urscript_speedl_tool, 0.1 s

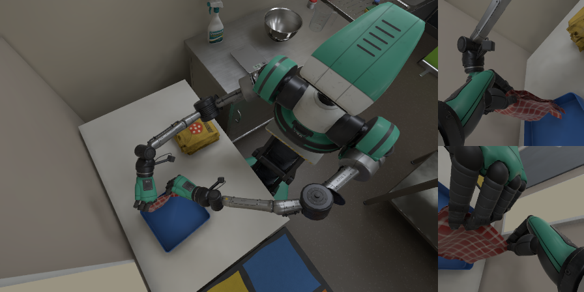R -242 870 154, -34 87 -37, 41 -21 -89, 0, tips 8 40 125, 18 49 125, 3 53 128, -13 47 121, -27 49 109. L -146 889 228, -58 82 -2, 65 45 -62, 0, tips 14 -41 125, 19 -54 127, 3 -51 127, -13 -48 122, -28 -49 109. Base. Camera 1916, 5 90 43, 100 -5 0

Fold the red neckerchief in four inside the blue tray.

speedl(in_tool([-0.027, -0.047, -0.039, 0.00, 0.00, 0.00]), a=5) # right
rq_move(255) # right
set_thumb([0.000, 0.000, 0.000]) # right
set_index([0.000, 0.000, 0.000]) # right
set_middle([0.000, 0.000, 0.000]) # right
set_ring([0.000, 0.000, 0.000]) # right
set_little([0.000, 0.000, 0.000]) # right
speedl(in_tool([0.009, -0.062, -0.011, -0.03, -0.11, -0.01]), a=5) # left
rq_move(255) # left
set_thumb([0.000, 0.000, 0.000]) # left
set_index([0.000, 0.000, 0.000]) # left
set_middle([0.000, 0.000, 0.000]) # left
set_ring([0.000, 0.000, 0.000]) # left
set_little([0.000, 0.000, 0.000]) # left
set_base([0.000, 0.000, 0.00])
